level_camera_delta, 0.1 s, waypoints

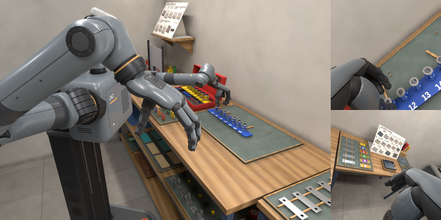R -4 254 429, 0 100 0, 97 0 -25, 96, tips 17 -13 122, 29 106 123, 6 107 125, -18 107 121. L 313 546 1242, -1 100 -1, -93 -1 -36, 28, tips 17 -25 123, 26 -69 125, 6 -70 124, -13 -40 66. Base. Camera 1453, -1 42 91, 100 2 0

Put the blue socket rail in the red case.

R499500500500500500500 L534504452499497500505t500503501i500498500m500498501r500500501 B500500500
